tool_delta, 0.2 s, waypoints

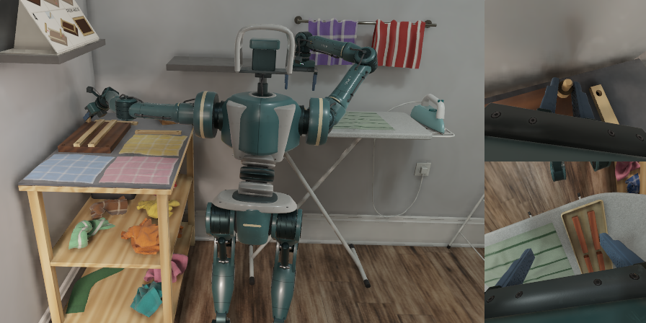R 270 409 1857, 0 100 0, -99 0 10, 110. L -731 607 1956, -68 63 37, 48 1 88, 22. Base. Camera 660, 1 39 92, 100 -3 0

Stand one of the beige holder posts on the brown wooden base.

R499502500500500500500 L492499509501498500489 B501501500
